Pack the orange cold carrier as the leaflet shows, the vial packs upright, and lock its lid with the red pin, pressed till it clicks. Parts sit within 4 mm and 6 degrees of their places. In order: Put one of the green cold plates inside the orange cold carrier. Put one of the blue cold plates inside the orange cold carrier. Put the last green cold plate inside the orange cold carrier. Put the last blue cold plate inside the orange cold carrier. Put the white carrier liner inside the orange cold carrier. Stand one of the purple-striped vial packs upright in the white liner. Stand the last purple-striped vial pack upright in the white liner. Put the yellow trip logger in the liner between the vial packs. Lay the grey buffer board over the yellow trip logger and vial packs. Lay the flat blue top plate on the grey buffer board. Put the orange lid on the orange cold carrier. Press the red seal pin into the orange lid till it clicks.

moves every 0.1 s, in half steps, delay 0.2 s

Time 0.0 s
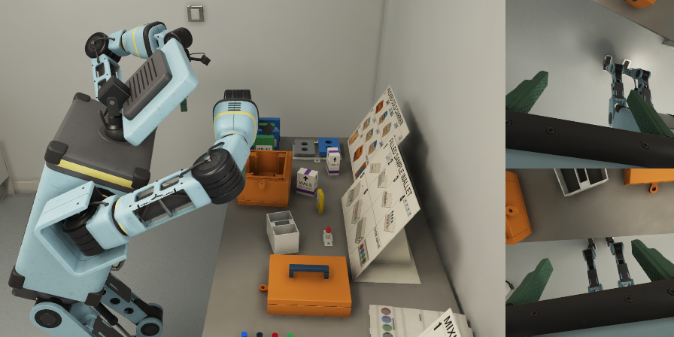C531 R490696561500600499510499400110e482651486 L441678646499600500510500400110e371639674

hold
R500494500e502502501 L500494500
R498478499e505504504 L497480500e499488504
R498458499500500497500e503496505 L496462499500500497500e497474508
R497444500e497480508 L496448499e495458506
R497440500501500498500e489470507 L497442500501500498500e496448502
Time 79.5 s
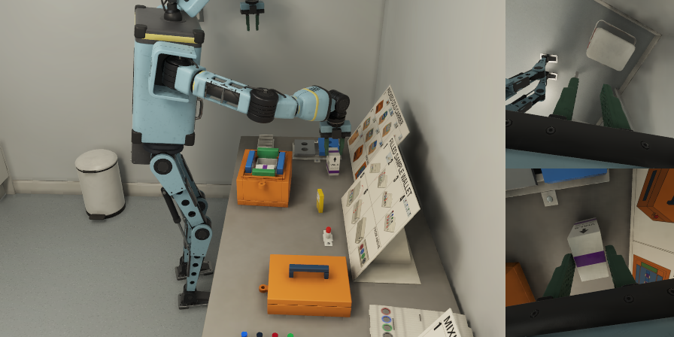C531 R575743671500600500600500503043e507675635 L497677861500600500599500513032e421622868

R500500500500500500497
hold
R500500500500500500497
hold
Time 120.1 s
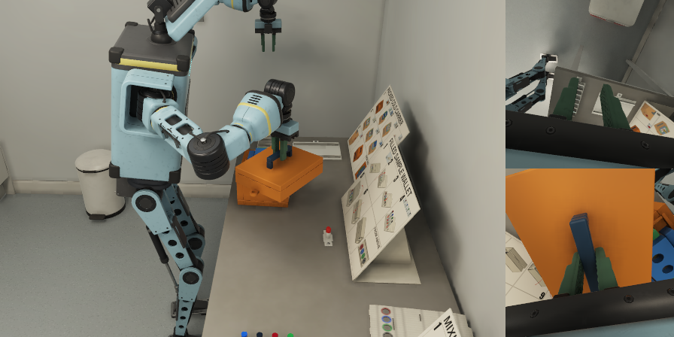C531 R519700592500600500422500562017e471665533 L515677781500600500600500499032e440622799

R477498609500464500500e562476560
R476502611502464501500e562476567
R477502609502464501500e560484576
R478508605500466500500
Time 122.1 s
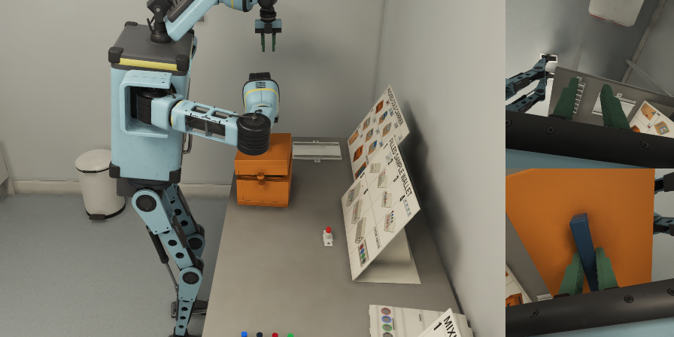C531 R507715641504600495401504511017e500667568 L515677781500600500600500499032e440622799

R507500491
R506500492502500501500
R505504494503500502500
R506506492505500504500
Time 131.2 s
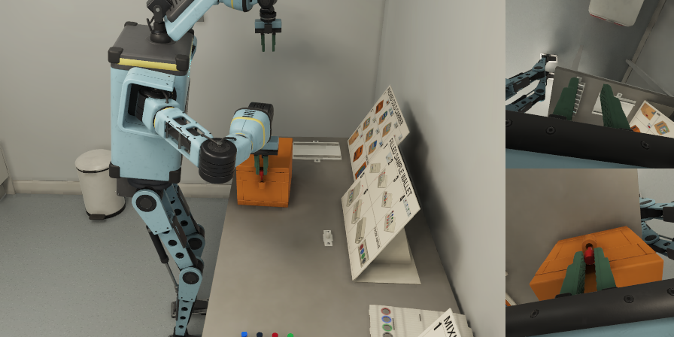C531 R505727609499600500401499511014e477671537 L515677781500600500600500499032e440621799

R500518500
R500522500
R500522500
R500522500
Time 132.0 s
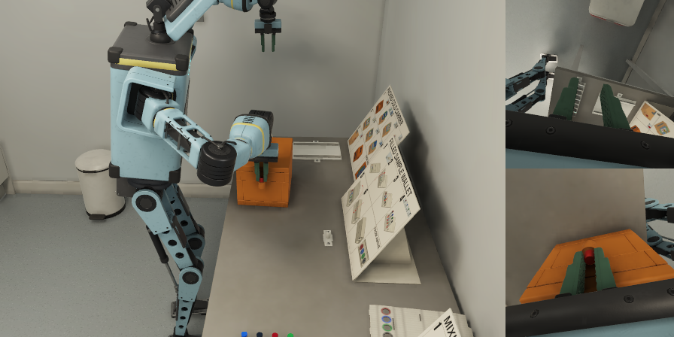C531 R505733609500600500401500511014e476674538 L515677781500600500600500499032e440622799

R500498500
hold
R500496500
hold
hold
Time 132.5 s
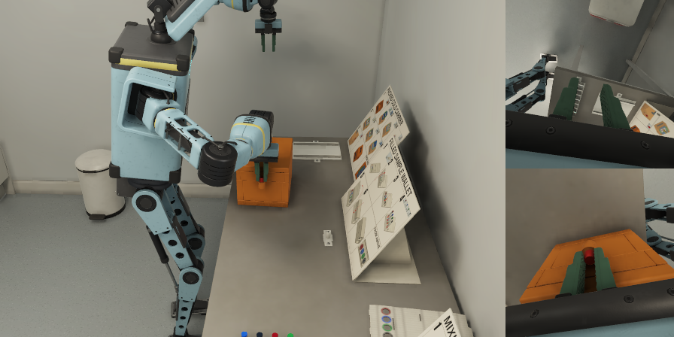C531 R505733609499600500401499511014e476674538 L515677781500600500600500499032e440622799

R500500500
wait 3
R500500500500500500514
hold
hold
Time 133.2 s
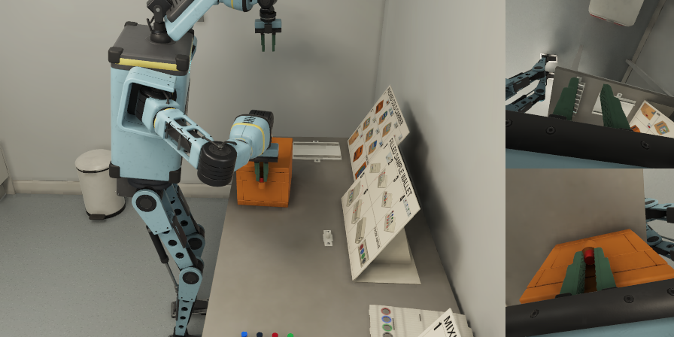C531 R505733609500600500401500511014e476674538 L515677781500600500600500499032e440622799

hold
R500500500
R500484500
R500462500
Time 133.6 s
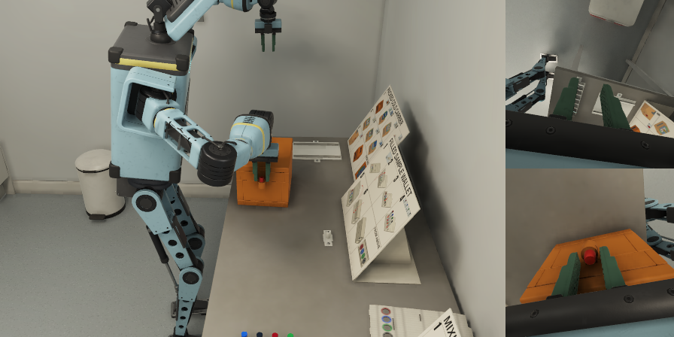C531 R505733609500600500401500511028e476674538 L515677781500600500600500499032e440622799

R500442500
R500430500
R497424500
R493420499500500500531
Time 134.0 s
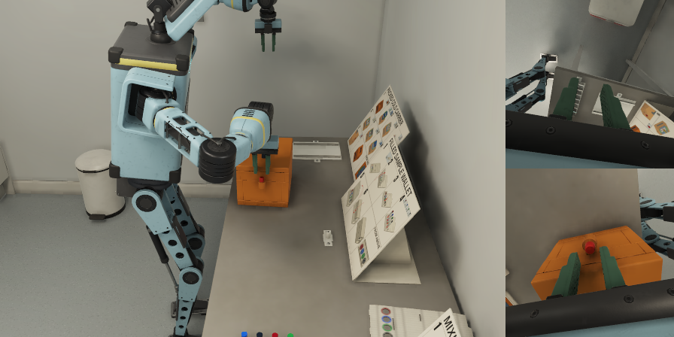C531 R505723609500600500401500511028e476671537 L515677781500600500600500499032e440622799

R481418498
R467416497
R457416496
R454424497e494458495
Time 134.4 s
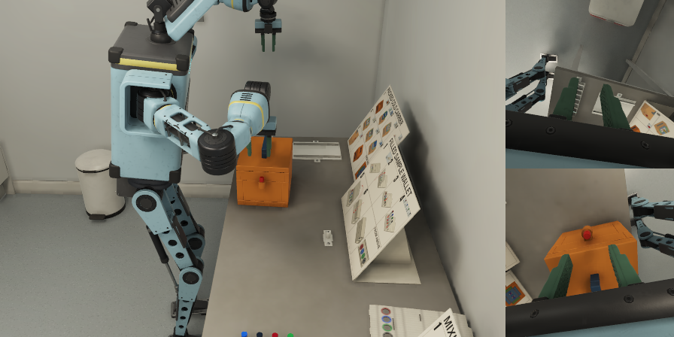C531 R502706608500600500401500511058e477664537 L515677781500600500600500499032e440622799

R461442497
R471460498
R486480499
hold
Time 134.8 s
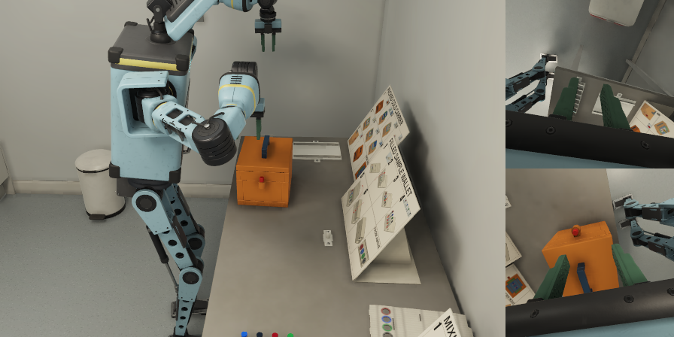C531 R494691608500600500401500511059e476656536 L515677781500600500600500499032e440622799

hold
hold
hold
hold
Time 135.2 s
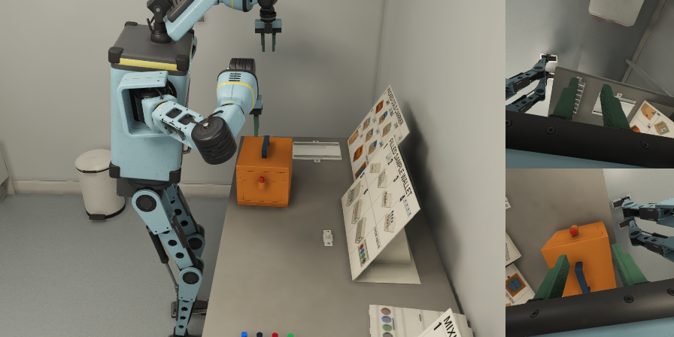C531 R493690608500600500401500511059e475655535 L515677781500600500600500499032e440622799

hold
hold
hold
hold
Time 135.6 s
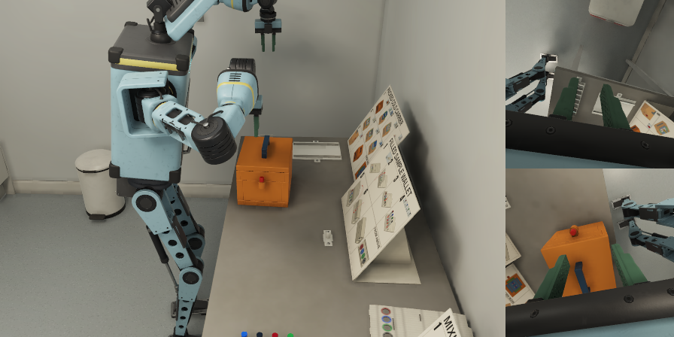C531 R493690608500600500401500511059e475655536 L515677781500600500600500499032e440622799

hold
hold
hold
hold
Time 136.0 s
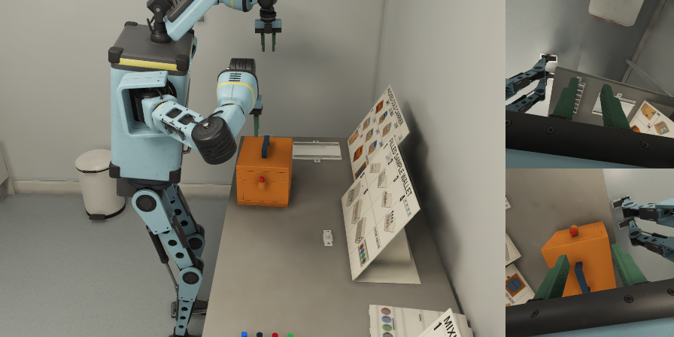C531 R493690608500600500401500511059e475655536 L515677781500600500600500499032e440622799

done
